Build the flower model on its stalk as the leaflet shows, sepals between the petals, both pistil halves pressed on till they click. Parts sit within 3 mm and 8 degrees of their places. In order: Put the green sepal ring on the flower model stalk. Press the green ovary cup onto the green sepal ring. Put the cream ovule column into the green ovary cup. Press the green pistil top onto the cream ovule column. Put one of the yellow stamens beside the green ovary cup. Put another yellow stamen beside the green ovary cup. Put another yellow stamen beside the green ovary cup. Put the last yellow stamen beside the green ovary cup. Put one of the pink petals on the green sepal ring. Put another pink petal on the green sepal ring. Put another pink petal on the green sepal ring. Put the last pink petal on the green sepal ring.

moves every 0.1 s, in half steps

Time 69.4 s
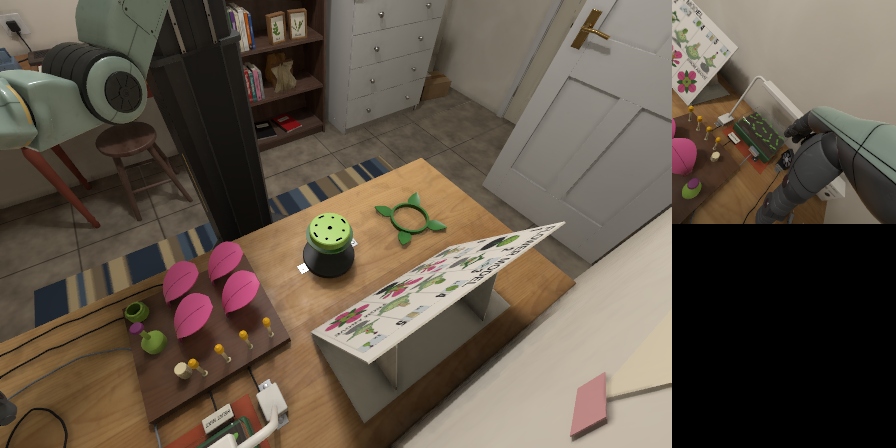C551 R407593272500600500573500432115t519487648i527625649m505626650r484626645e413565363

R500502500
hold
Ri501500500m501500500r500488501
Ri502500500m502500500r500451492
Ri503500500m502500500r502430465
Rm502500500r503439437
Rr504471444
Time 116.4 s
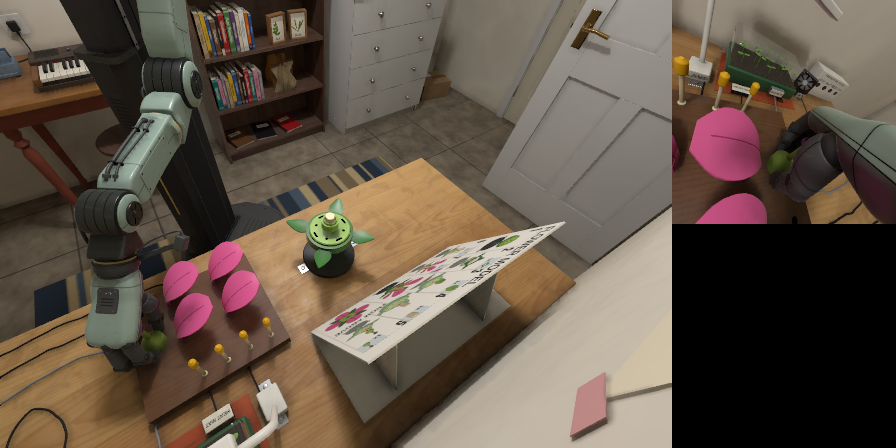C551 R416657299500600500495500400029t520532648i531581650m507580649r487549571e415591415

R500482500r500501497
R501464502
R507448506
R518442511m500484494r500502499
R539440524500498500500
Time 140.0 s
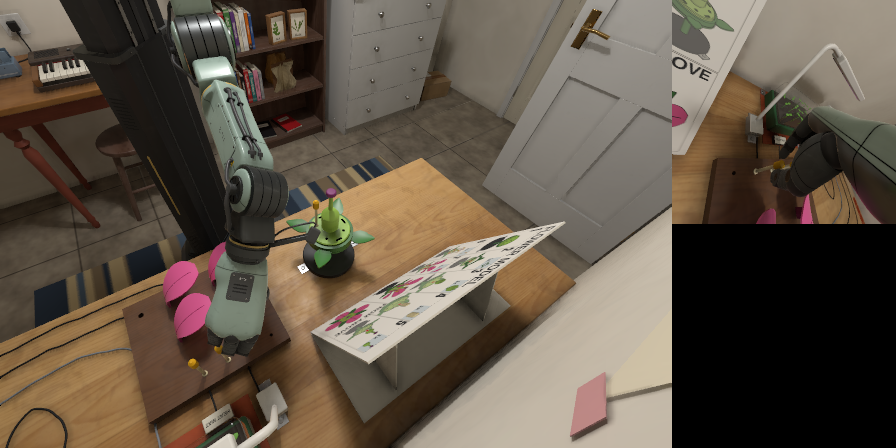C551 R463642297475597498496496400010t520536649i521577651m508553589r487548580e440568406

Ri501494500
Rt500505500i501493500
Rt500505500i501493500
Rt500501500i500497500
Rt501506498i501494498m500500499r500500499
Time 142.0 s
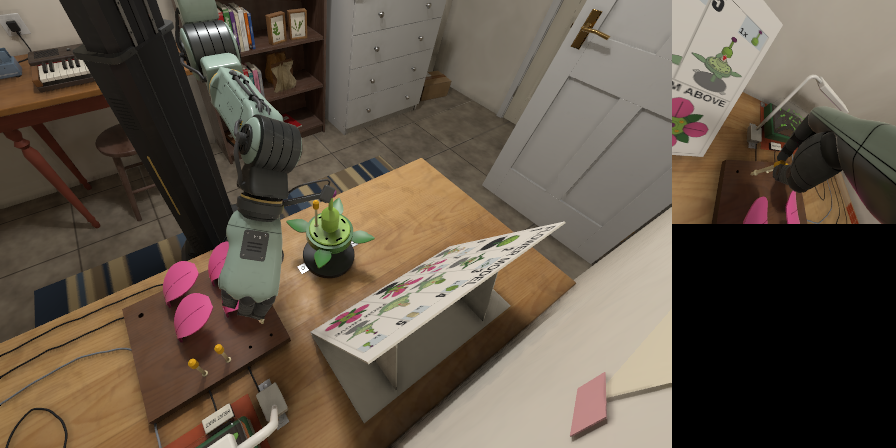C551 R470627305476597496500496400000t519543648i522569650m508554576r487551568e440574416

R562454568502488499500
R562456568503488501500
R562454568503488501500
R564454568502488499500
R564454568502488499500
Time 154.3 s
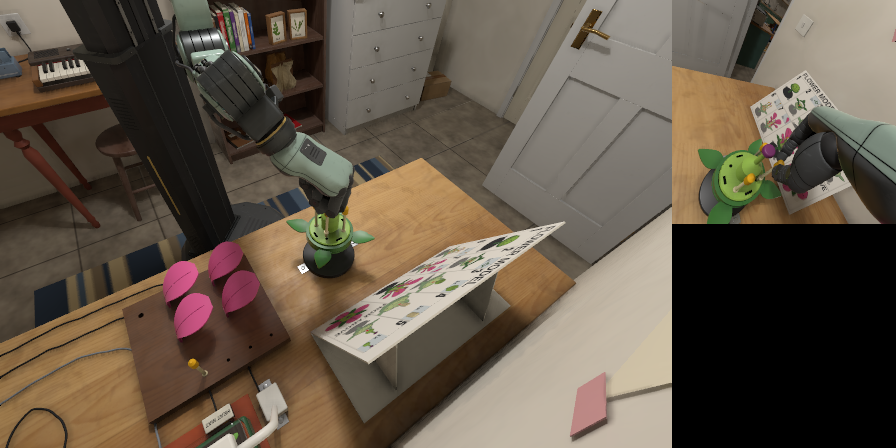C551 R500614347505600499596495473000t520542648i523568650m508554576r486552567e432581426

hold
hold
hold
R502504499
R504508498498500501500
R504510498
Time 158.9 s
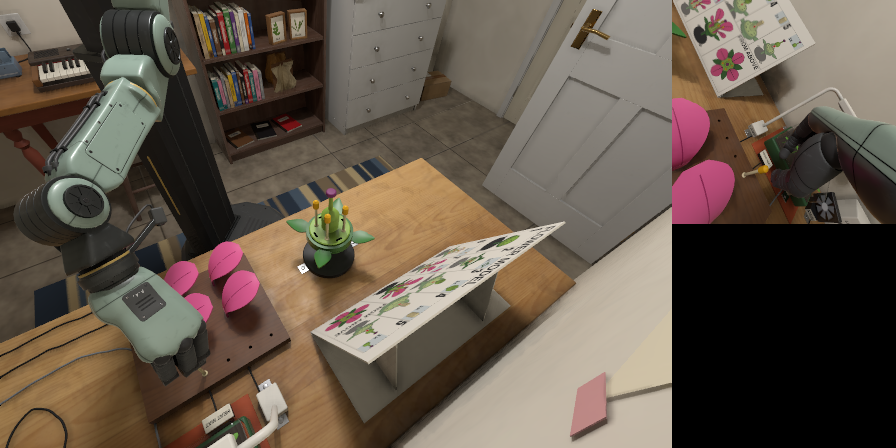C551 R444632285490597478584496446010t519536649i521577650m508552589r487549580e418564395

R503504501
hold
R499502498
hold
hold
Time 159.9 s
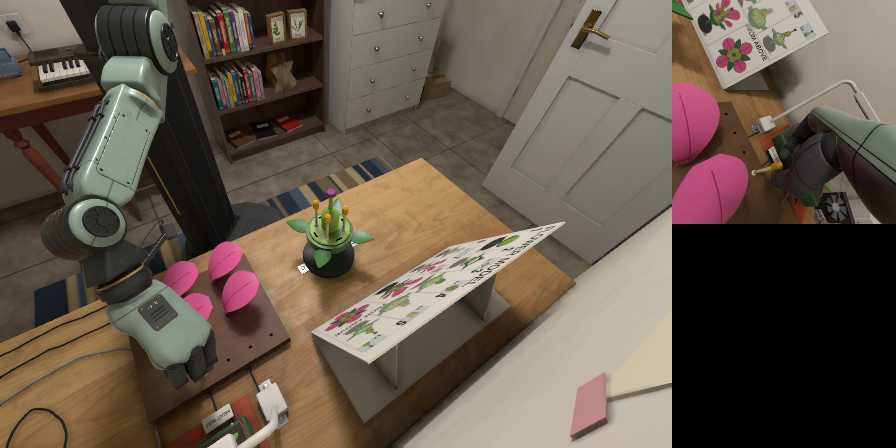C551 R444642285490597477584496446010t519536649i521577650m508552589r487549580e418562393

R500510500
R500502500
hold
hold
Rt500504500i500496500
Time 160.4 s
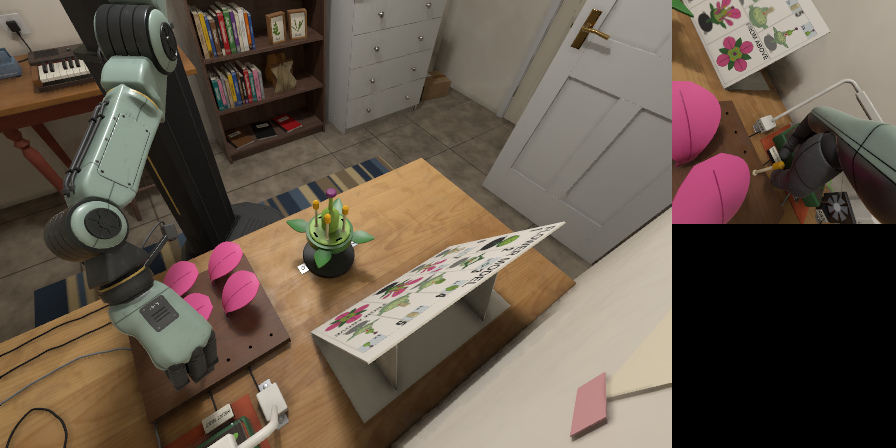C551 R444642285490597477584496446009t519536649i521577650m508552589r487549580e418561392

hold
Rt500504500i500495500
Rt500504500i501495500
Rt500504500i501495500
Rt500504500i501495500
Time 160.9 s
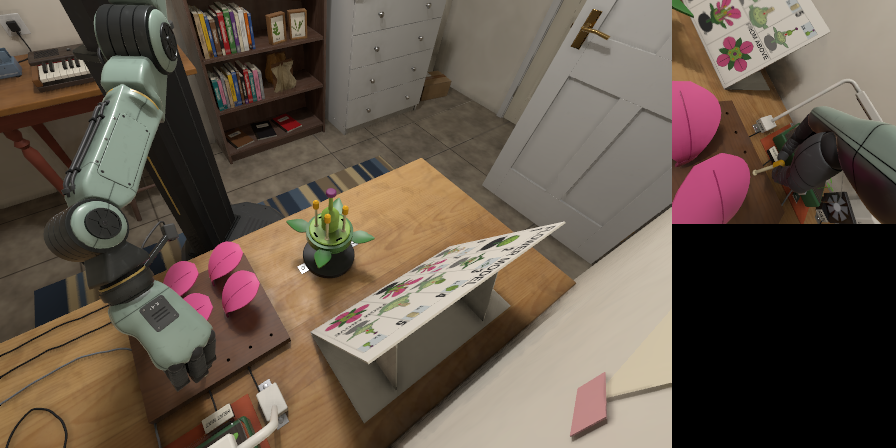C551 R444642285490597477584496446001t519541649i522570650m508552589r487549580e418561393

Rt500501499i500498499
Rt501507497i501493497m500500498r500500498
Rt501513495i502488495m500500496r500500496
Rt501515495i502486495
Rm500500496r500500496
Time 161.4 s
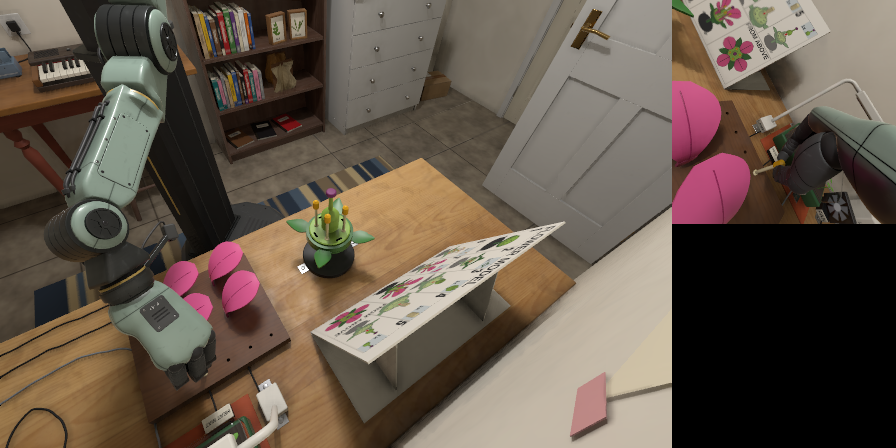C551 R444642285490597477584496446000t519542648i522569649m508552586r487549576e418561393

Rm500500496r500500497
Rt502514496m500500496r500500497
Rm500500496r500500497
hold
R500492500m500500496r500501497
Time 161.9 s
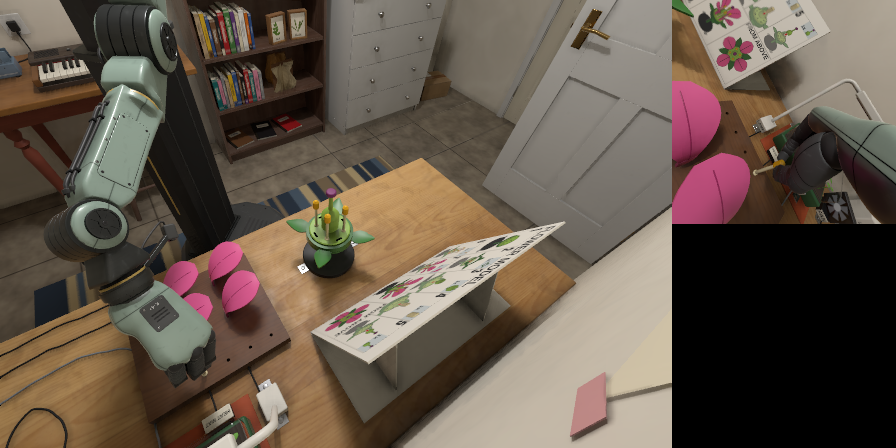C551 R444642285490597477584496446000t519543648i522569650m508553580r487549572e418561393

R500478500
R501464502m500500497r500501497
R502454504m500501498
R508452523500494500500m500501498r500501498
R516454545501488502500
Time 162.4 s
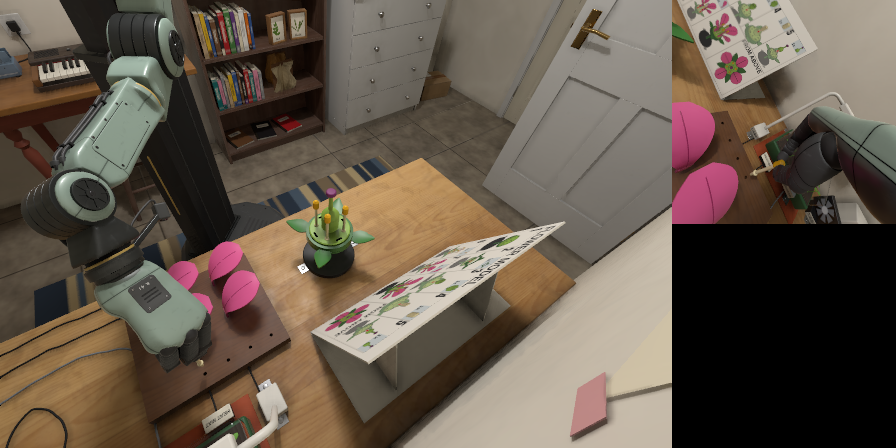C551 R445630289491597476586496449000t519543648i522569650m508554576r487550568e418566398

R521454561501484502500
R525448570502482499500
R526446576502480499500
R528444580502478499500
R531442583502476499500
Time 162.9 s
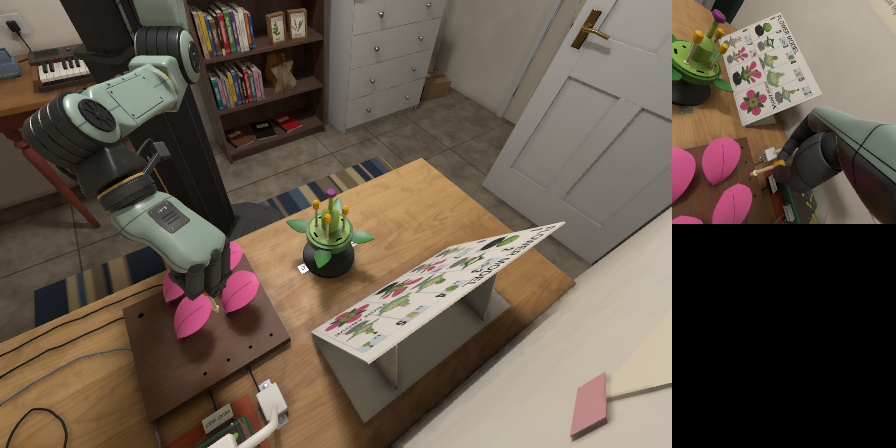C551 R452614309495596474594496465000t519543648i522569650m508554576r487551568e419576413

R531444583503478501500
R534448584504478500500
R542460586504476500500
R551474589503476501500
R560488587502476499500
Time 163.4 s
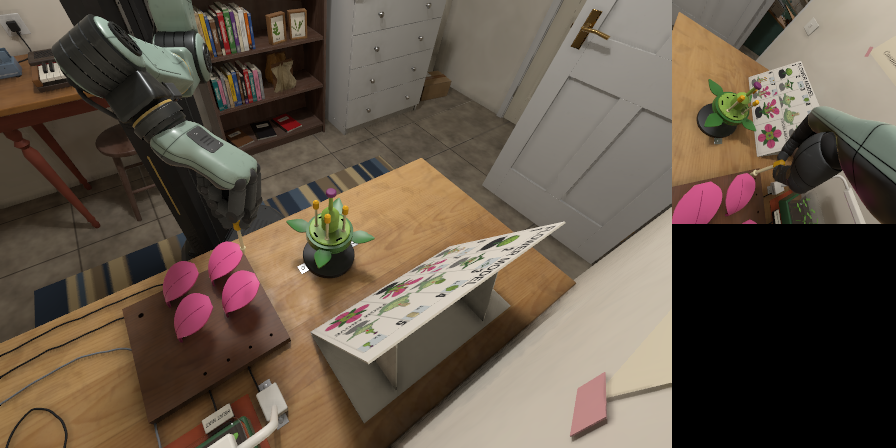C551 R463603333500596474599497486000t519543648i522569650m508554576r487551568e421581424

R564498587504478498500
R564502587504478498500
R566504586502476499500
R566504586502476499500
R565502585502478499500
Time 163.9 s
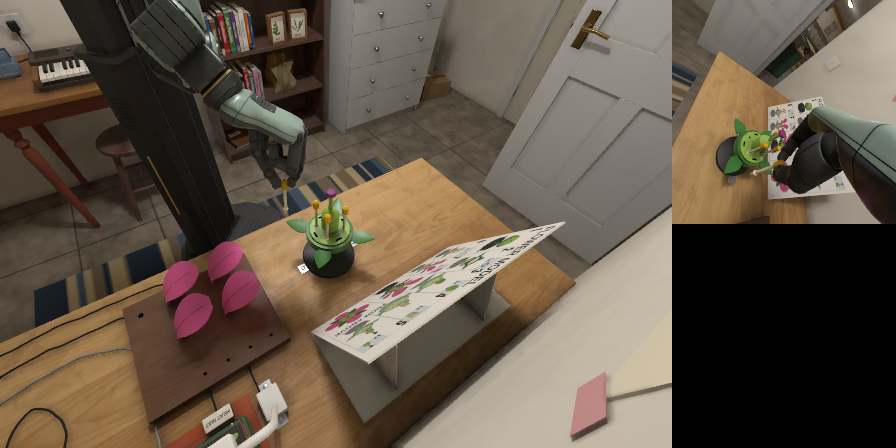C551 R479602354505597475600497505000t519543648i522569650m508554576r487551568e423585436

R567502584502478499500
R570504576502476499500
R580506536502476499500
R587508493502476499500
R562524472504484498500t503513496r500501499
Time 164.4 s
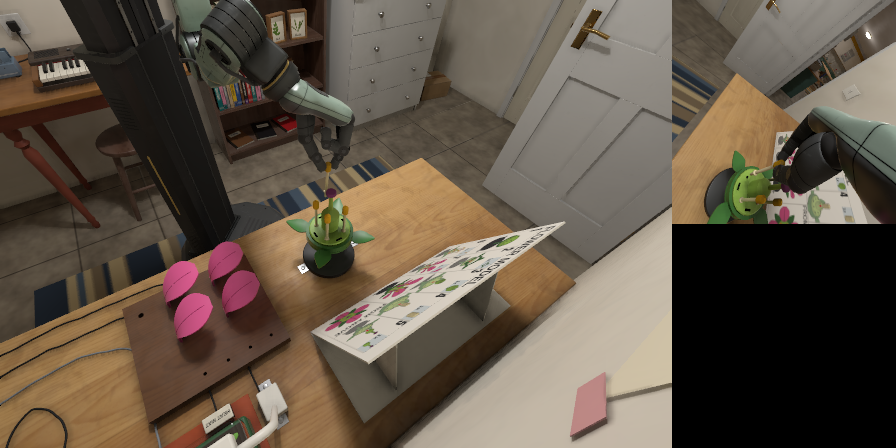C551 R501603367509597477596497527000t519543648i522569650m508554576r487551568e429584437

R528542470
R506550480501498497500
R498548490
R497532497
hold
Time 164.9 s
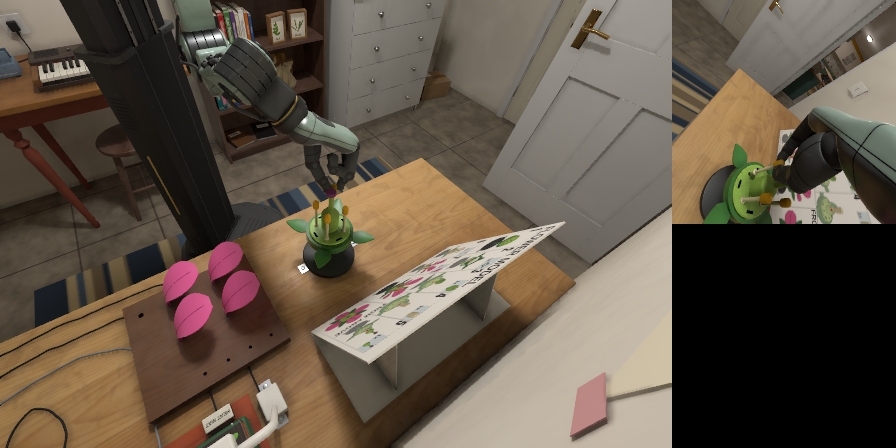C551 R503614363511597478596496529000t520542648i522569650m508554576r487552567e430584434

R501504497
hold
hold
hold
R503504501498500501500
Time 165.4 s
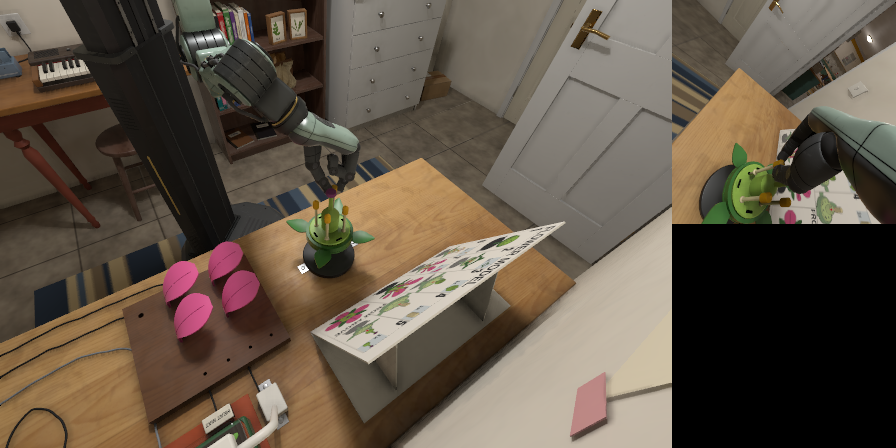C551 R503614363511597478596496529000t520542648i522569650m508554576r487552567e430584434

R507508501500500504500
R507510501500500504500
R504510500499500503500
R500512500
R498514501
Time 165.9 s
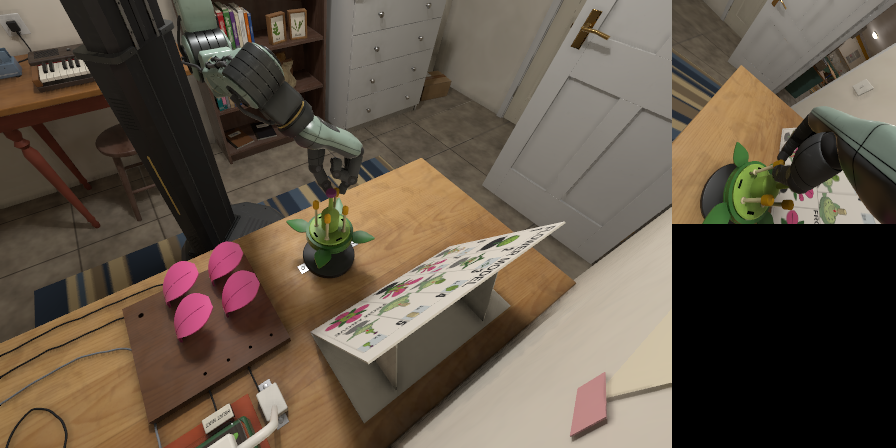C551 R504616363508597477596499529000t520542648i522569650m508554576r487552567e431583434

R498514501
R500514500
R500514500
R500512500
hold
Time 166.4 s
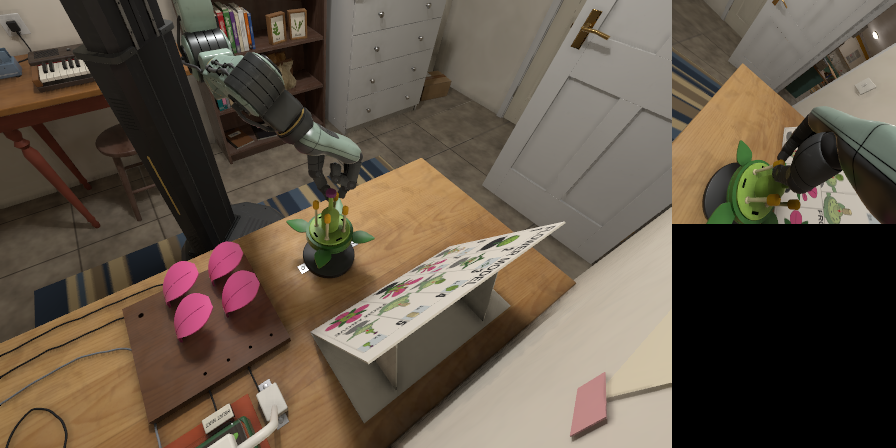C551 R504619363508597477596499529000t520542648i522569650m508554576r487552567e430584435

hold
Rt502512496i502488496
Rt501506499i501495499
Rt500499500i500501500
hold
Rt500499500
Ri500501500
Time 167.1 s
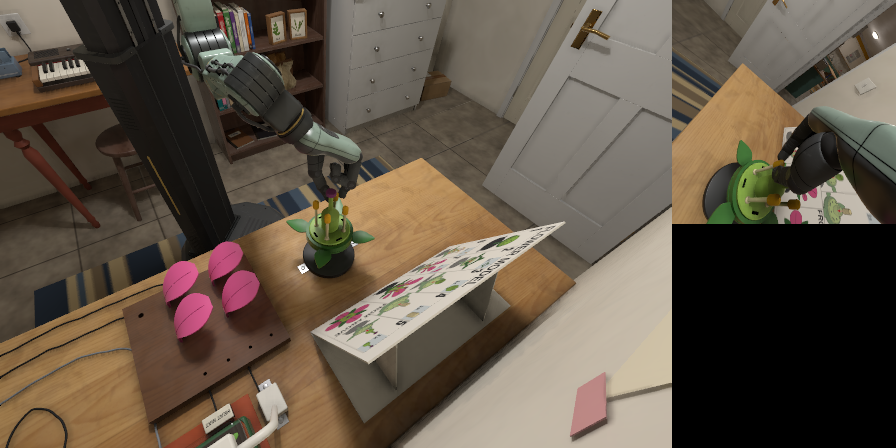C551 R504619363508597477596499529002t520541648i522570650m508554576r487552567e430584435

Rt500498500i499502500
Rt500496500i499504500
hold
Rt500498500m500500502r500498505
Ri500502500m500499509r500497508
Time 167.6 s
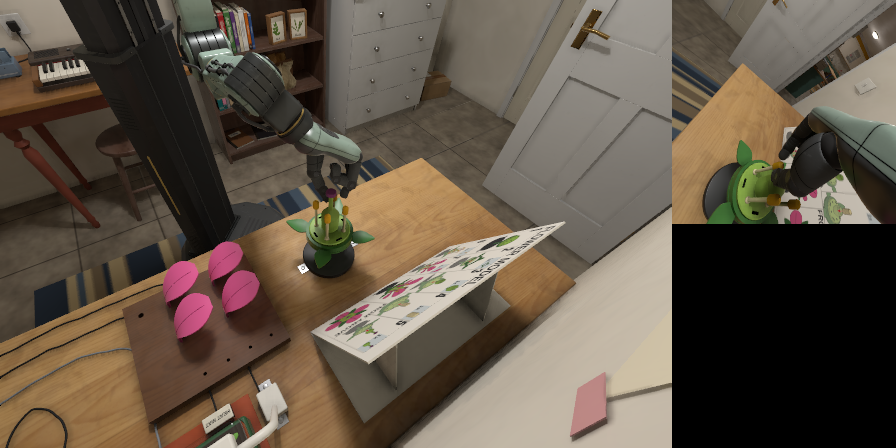C551 R504619363508597477596499529008t519537648i521574650m508554577r487550569e430584435

R498482501m500499506r500497508
R496456502t500499500i500501500m500497507r500499507
R470456501498510496500t500496500i499504500m500498505r500500505
R428476500498522495500t500492500i499508500
R402492503497528493500t500490500i498510500r500500502
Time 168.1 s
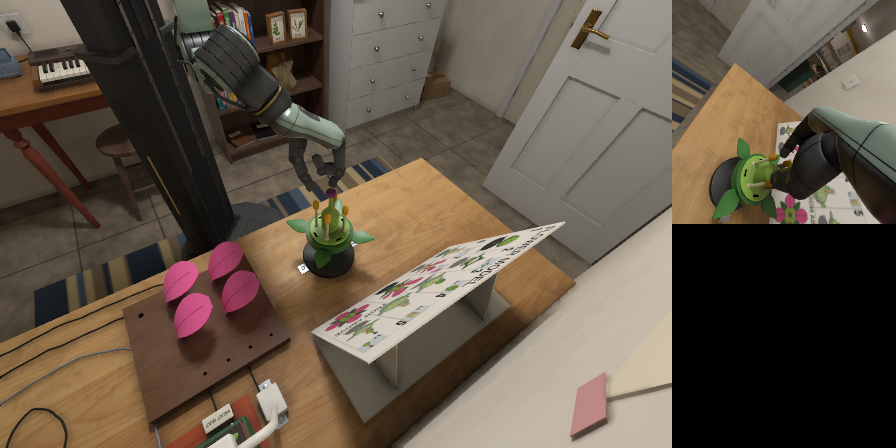C551 R496611363508597475598497521012t519533648i520579650m508550587r487549579e427585438

R394500504494530492500t500489500i499511500m500501502
R395510497494532492500t500488500i499511500
R399516487494534492500t500488500i500511500
R407528470492534493500t500488500i500511500m500501501
R415538453491534495500t500489500i500511500
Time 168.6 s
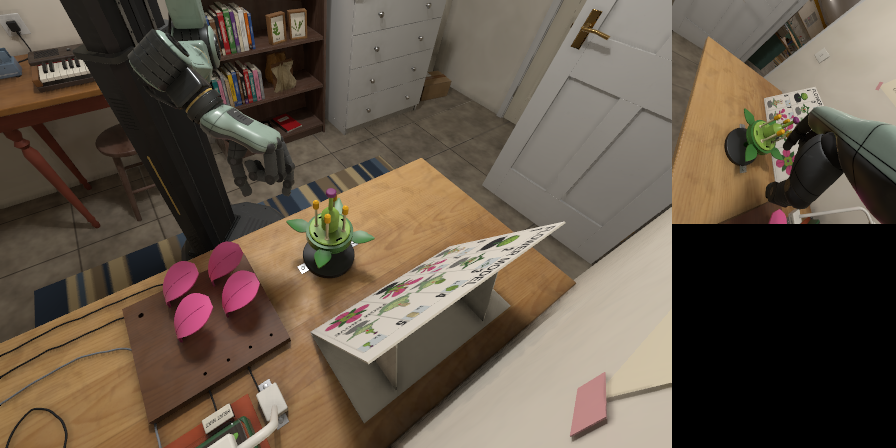C551 R467614358509594467598487489042t519514648i519598650m508552589r487548580e417588456

R423546443491534495500t500490500i500510500
R428550438491532495500i500507500
R432552437491532495500
R434554438489532496500
R454556457493522499500t500499500
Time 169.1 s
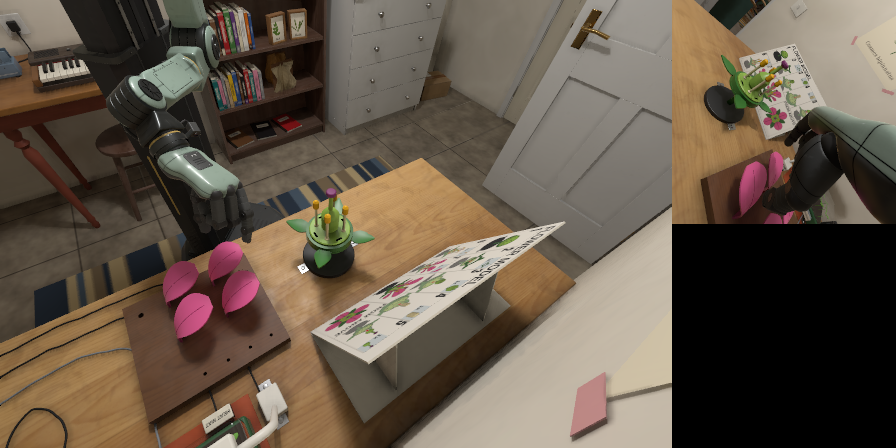C551 R449626343503591459591480464054t519506648i519607650m508552589r487548580e415588458

R478554481496510500500
R493538494
R500518500
hold
R500504500
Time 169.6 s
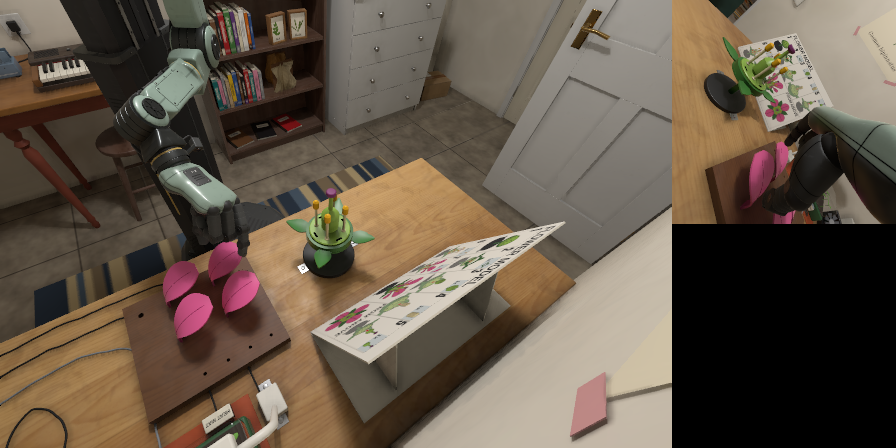C551 R446633340502590457589479460055t519505648i519607650m508552589r487548580e415588458

hold
hold
R500522500500502500500
R501542502
R501550502
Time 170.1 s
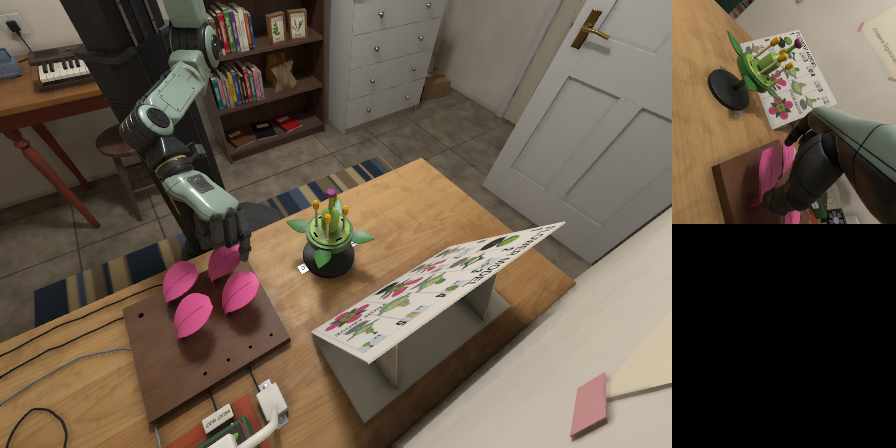C551 R446639340501590457589479460055t519505648i519607650m508552589r487548580e415588458

R500542500
R500526500
hold
hold
Rt500503500i500499500
Rt500506500i500496500
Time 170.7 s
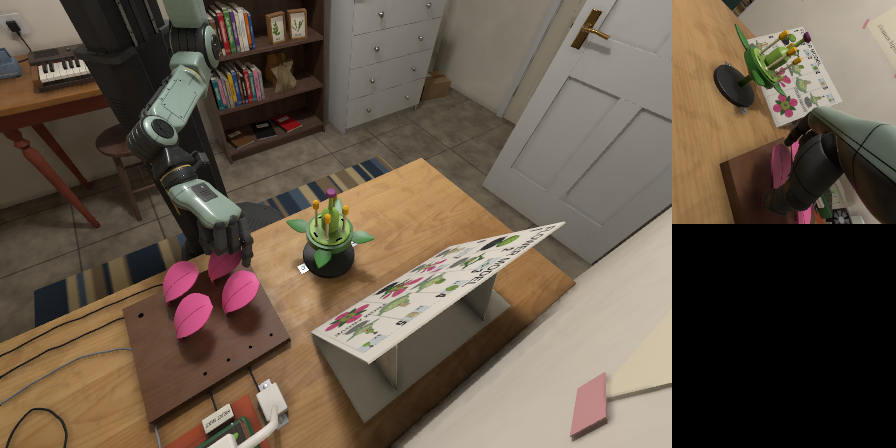C551 R446643340501590457589479460054t519506648i519607650m508552589r487548580e415588458

hold
Rt500506500i500496500
Rt500505500i500496500
Rt500505500i500495500
Rt500501500i500499500
Rt501505500i501496500m500500499r500500499
Rt501509500i501492500m500500496r500500496
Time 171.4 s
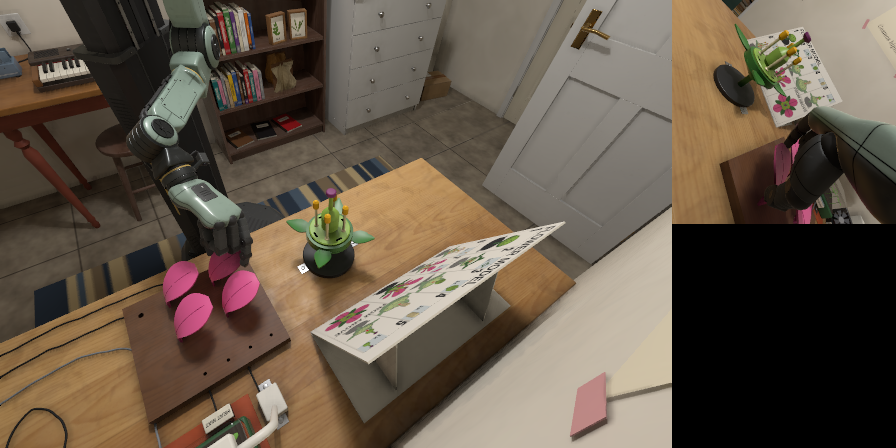C551 R446643340501590457589480460046t519512648i519602650m508552589r487548580e415588458

Rt501511500i501490500
Rm500500496r500500496
Rt500511499i500489499m500500496r500500497
Rm500500496r500500497
Rm500500496r500500497
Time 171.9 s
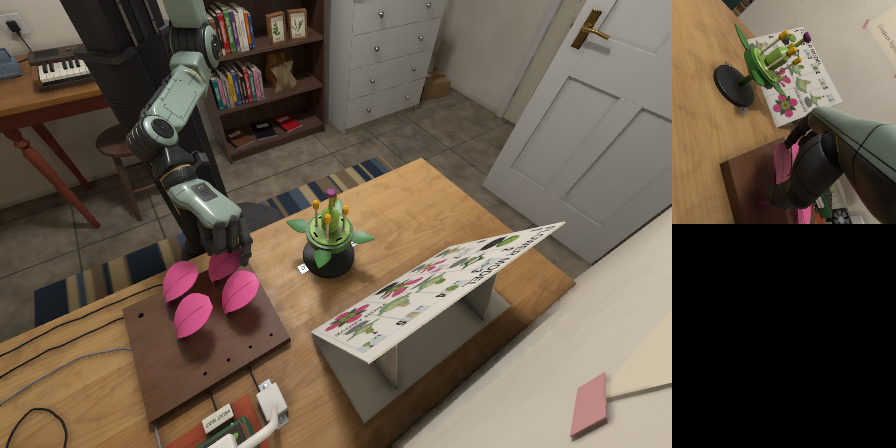C551 R446643340501590457589480460044t519513649i519600650m508552582r487549574e415588458

Rm500500496r500501497
R500500500
R500490500m500500497r500501497
R501476502
R501466502m500501498r500501497
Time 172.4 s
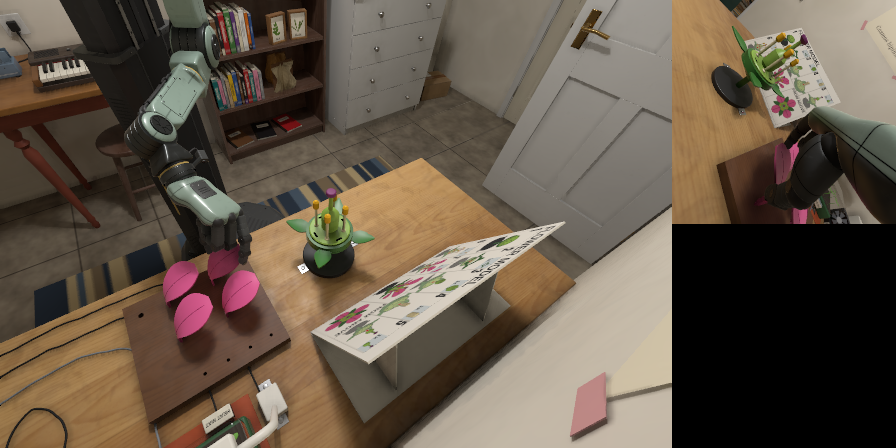C551 R447640340501590457589479460044t519513648i519600650m508552577r487550569e415588459

R504456505
R523446520
R541438536m500501499r500501499
R552436547501500497500
R556436551
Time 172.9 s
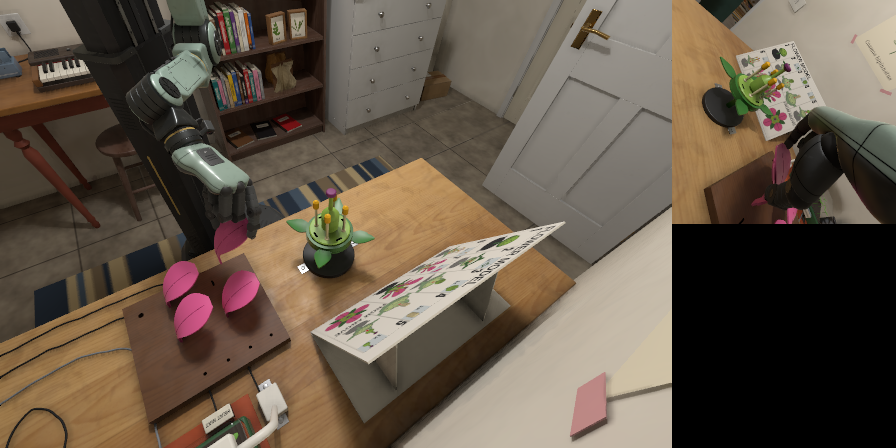C551 R454625347502590457589479459045t519513648i519600650m508554576r487551567e415588465

R558434550
R558436550
R560442550
R566448549503498497500
R576460547
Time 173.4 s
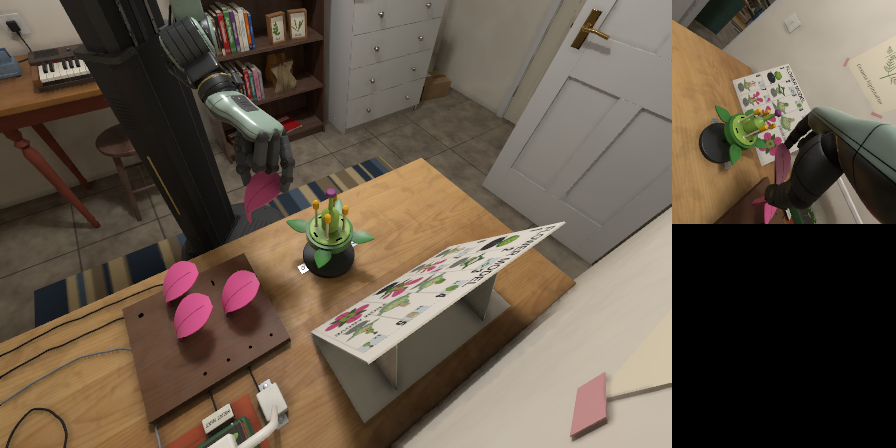C551 R469609360502591458589479459045t519513648i519600650m508554576r487551567e412588470

R585476542
R591490540
R594498536501500497500
R595502536
R595504536501498497500
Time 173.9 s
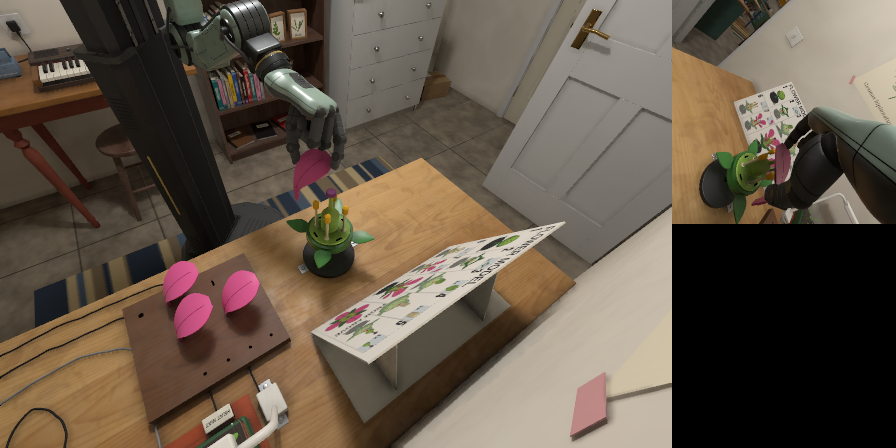C551 R495604373503591459588478459045t519513648i519600650m508554576r487551567e412588466

R596502533503498497500
R592502524
R581502485
R564508449501498497500
R531522446
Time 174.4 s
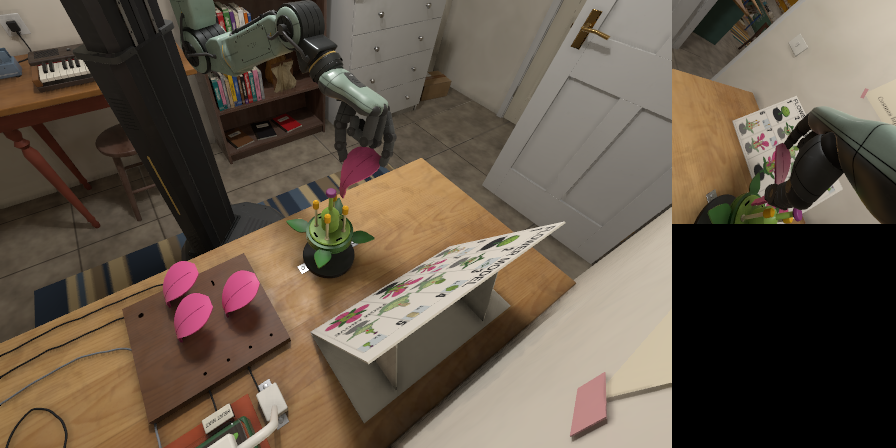C551 R519604373504591460588478459045t519513648i519600650m508554576r487551567e425588455

R500538462
R487546482
R489546494
R493530499
hold
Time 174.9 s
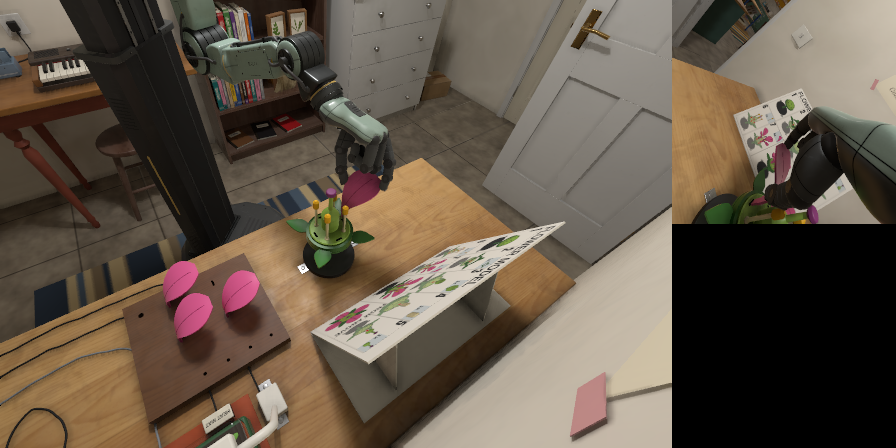C551 R518614368505592460588477459045t519513648i519600650m508554576r487551567e424588454

R499504498
hold
R500502500
hold
hold
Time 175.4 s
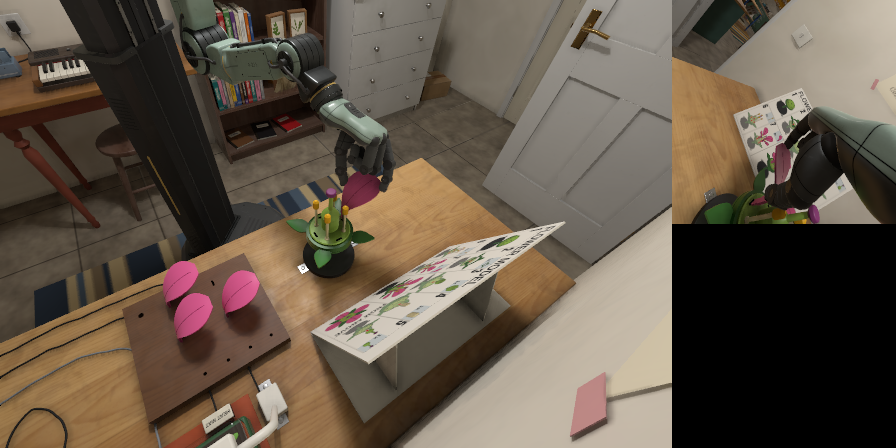C551 R518614367505592460588477459045t519513648i519600650m508554576r487551567e424588454

R503506501496502500500
R505510502494504501500
R503512503496502500500
R501512502t499511499i502489500
R500512500498500501500
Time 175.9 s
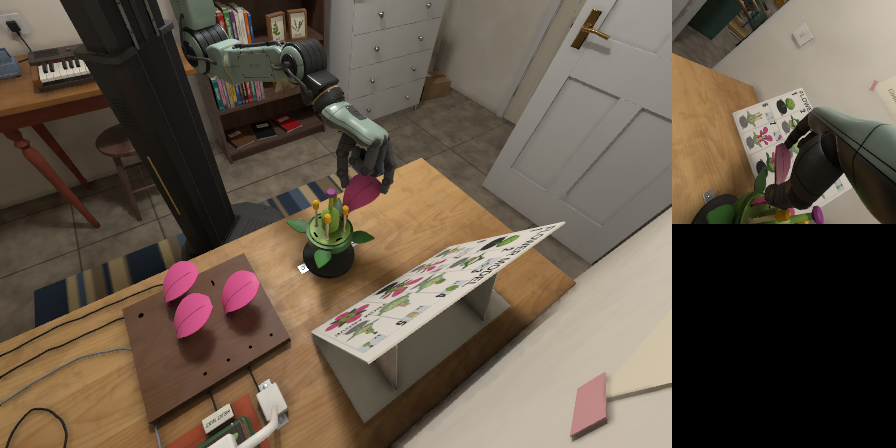C551 R519616368504590457588476459045t519513648i519600650m508554576r487551567e423588455

R500512500
R500510500
hold
hold
hold
R500506500t502511500
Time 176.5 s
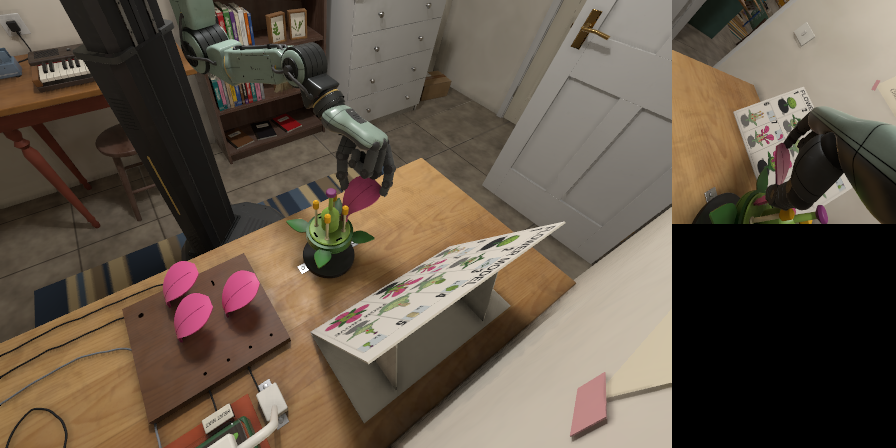C551 R519618368504590457588476459045t518513648i520600650m508554576r487551567e423588456

R500510500
R500512500
R500512500t501508500i500492500
Rt500503500i500497500
Rt499500500i500501500
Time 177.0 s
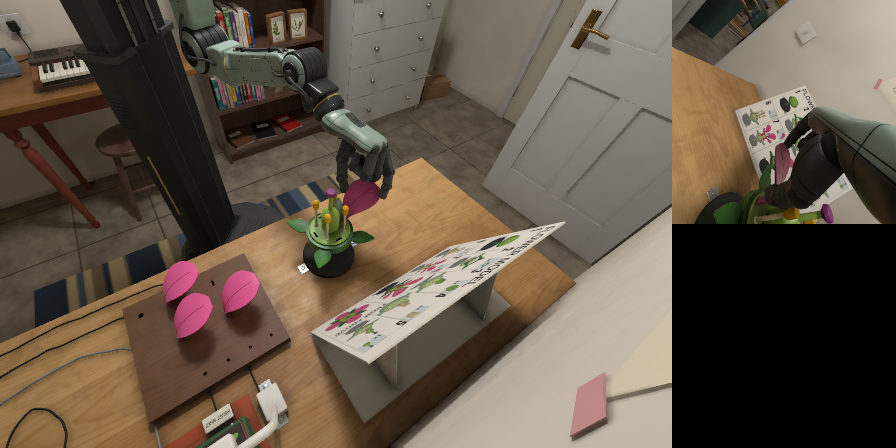C551 R519620368504590457588476459045t519513649i520601650m508554576r487551567e423588456

Rt499499500
R500504500i500501500
Rt500499500i500501500
Rt500497500i500503500
hold
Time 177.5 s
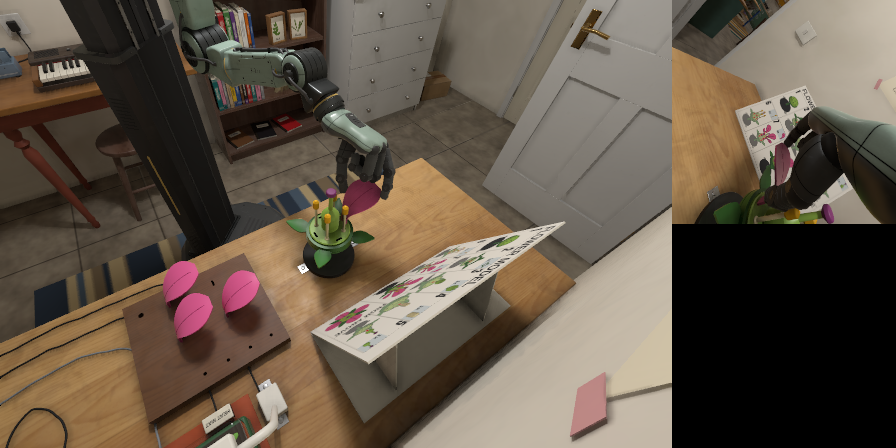C551 R519620368504590457588476459050t518510649i520604650m508554576r487551567e423588456

R500498500
R497474497t501495500i500503500m500499506r500498505
R486450493t501496500i500502500m500498509r500498506
R454452481m500499510r500499506
R421468466m500500507r500499507
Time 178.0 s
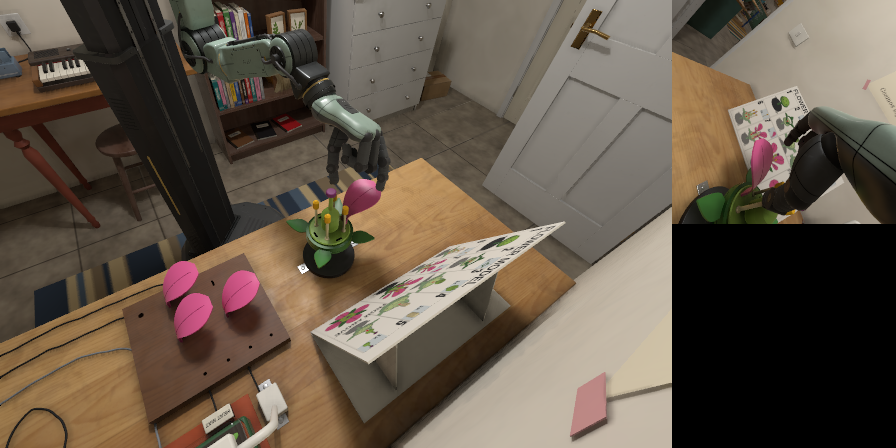C551 R512611365504590456588476459055t519505649i520607650m508552585r487550573e422588456

R405480460501500502500m500500505r500499506
R402482459r500499505
R404486458r500500503
R403490456
R401496457m500500501
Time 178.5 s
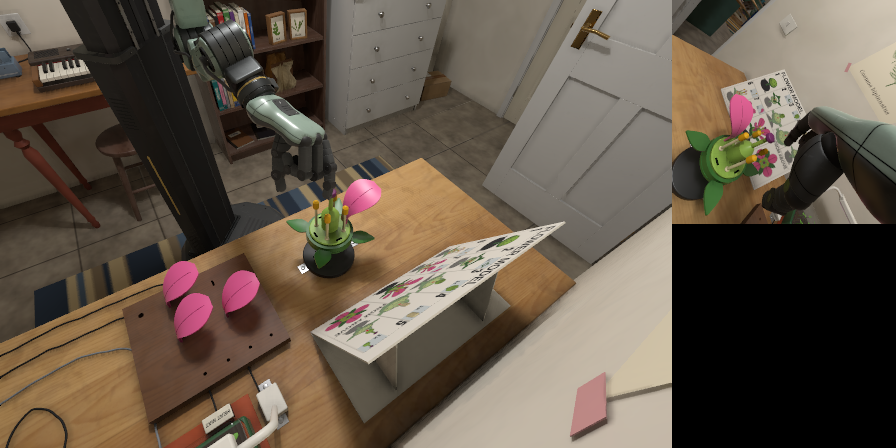C551 R485606353504590457588476459055t519505649i520607650m508552589r487549580e417588459

R401500457502500504500
R401502457
R401504457
R403512456
R404520458500500504500
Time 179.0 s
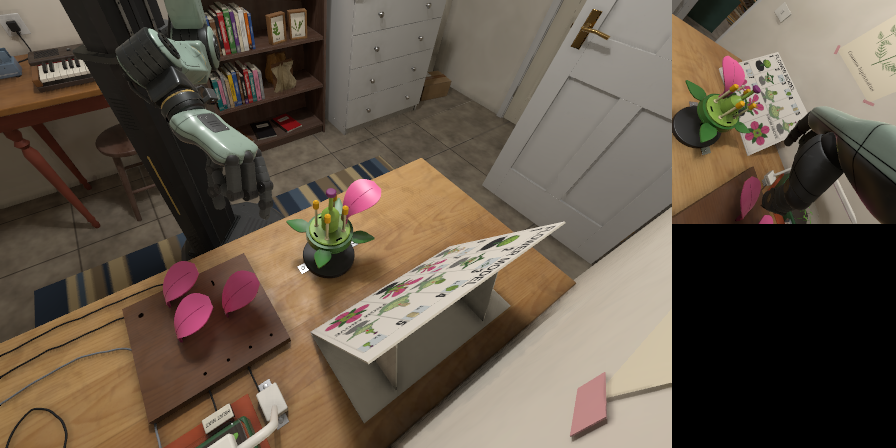C551 R458607341504590457589477460055t519505649i520607650m508552590r487549580e416588455

R407534461
R412546461
R417556463
R421562466
R421564468
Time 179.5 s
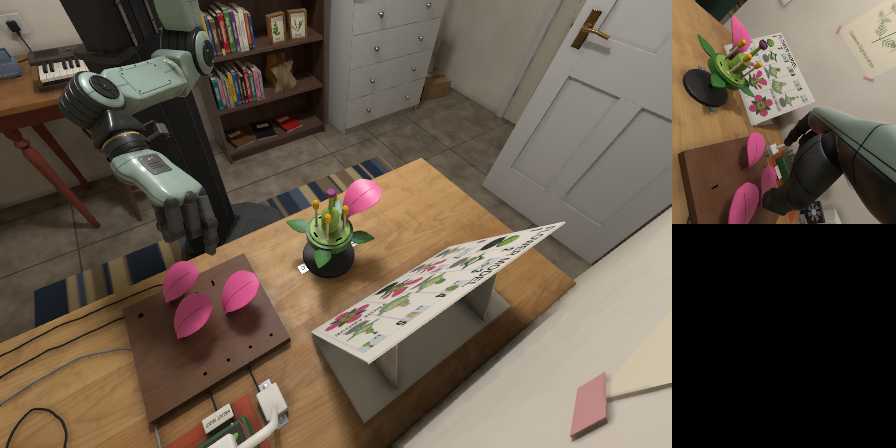C551 R435621331503590457589478460055t519505649i520607650m508552590r487549580e414588448

R427564470
R454560481500500504500
R484552494
R498532501
hold
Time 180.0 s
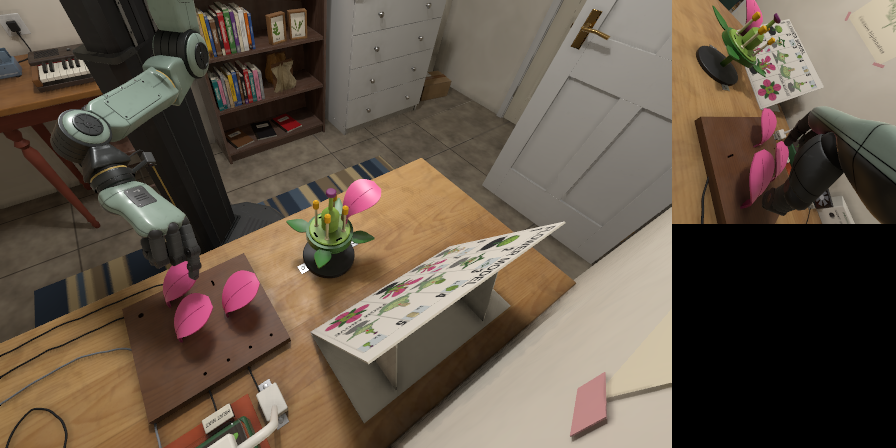C551 R426634327502590457589480460055t519505649i520607650m508552590r487549580e412587444

hold
hold
hold
R501518497
R502532499499502498500
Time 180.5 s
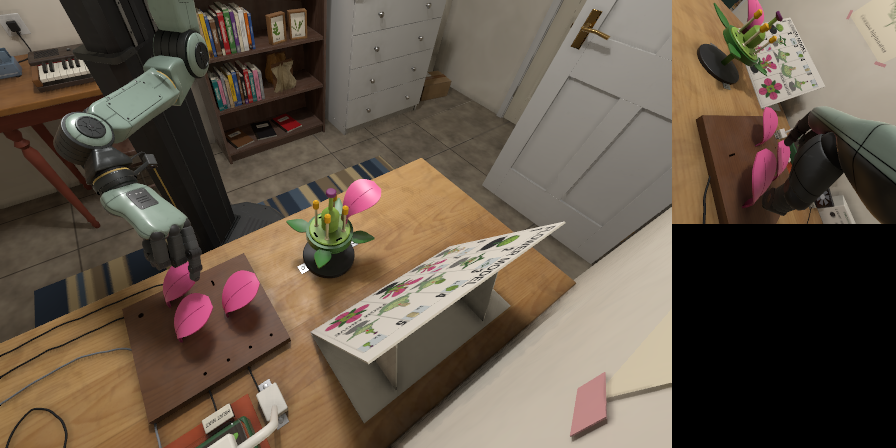C551 R426636327501590457589480460055t519505649i520607650m508552590r487549580e412587444

R500534500
R498532501
R500530500
R501528502
R501516502
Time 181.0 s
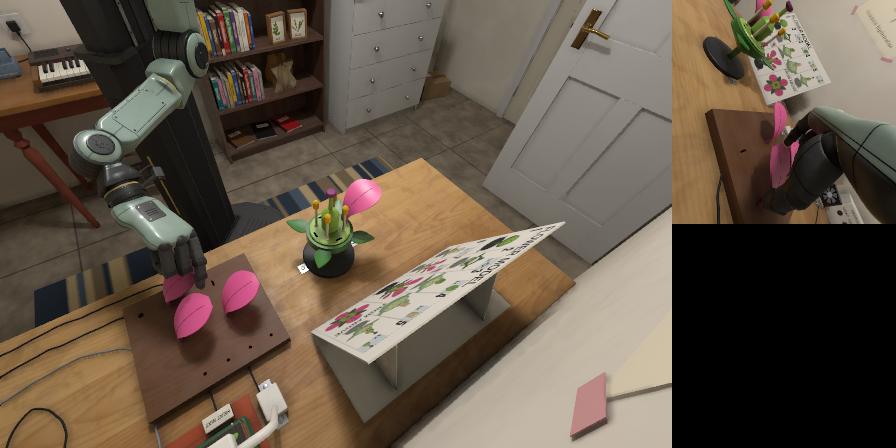C551 R426643327502590457589479459055t519505649i520607650m508552590r487549580e412587444

R500506500
hold
Rt500503500i499496500
Rt500504500i499495500
Rt501504500i500495500
Rt500504500i500495500
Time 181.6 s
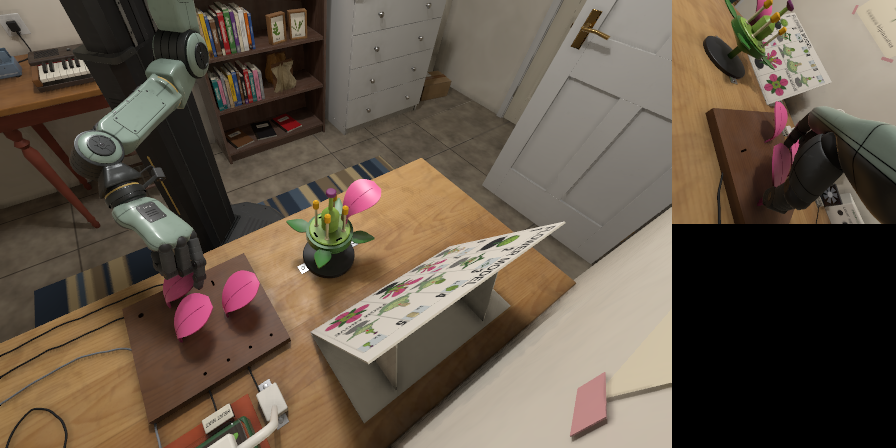C551 R426643327502590457589479459050t519508649i519602650m508552590r487549580e412587444

Rt500504500i500495500
Rt500499500i500495500
Rt500502500i500498500
Rt501507500i501495500m500500498r500500498
Rt500512500i501492500m500499496r500500496
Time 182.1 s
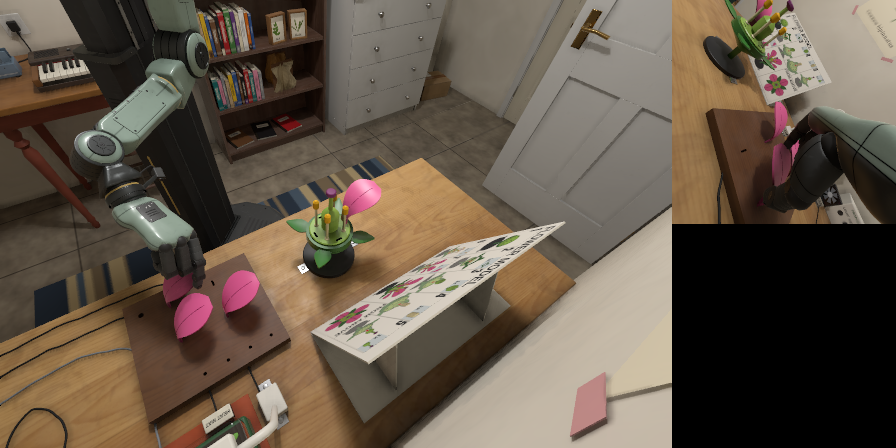C551 R426643327502590457589479459047t519509649i519599650m508552589r487549579e412587444

Ri501491500
Rt500511499i501489499m500500496r500500496
Rm500500496r500500497
Rm500500496r500500497
Rt501511500m500500496r500501497
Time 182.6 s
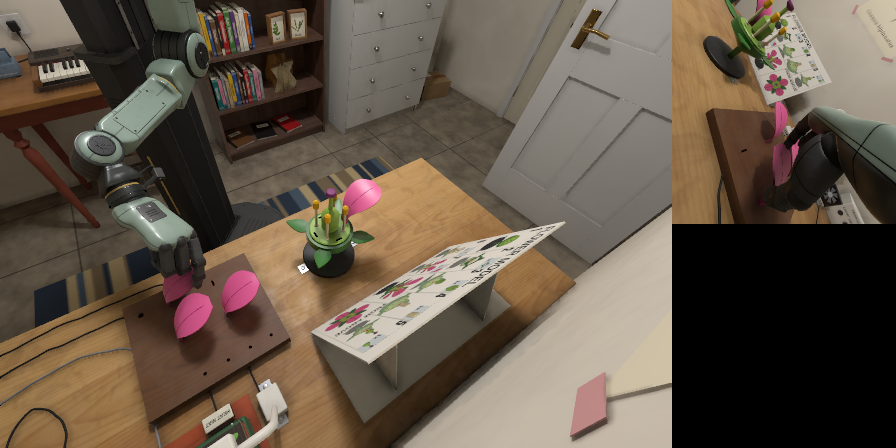C551 R426643327502590457589479459045t519510648i520598650m508552582r487549573e412587444

hold
R500494500m500500496r500501497
R500482500
R503468501m500501497r500501497
R505456502500502500500
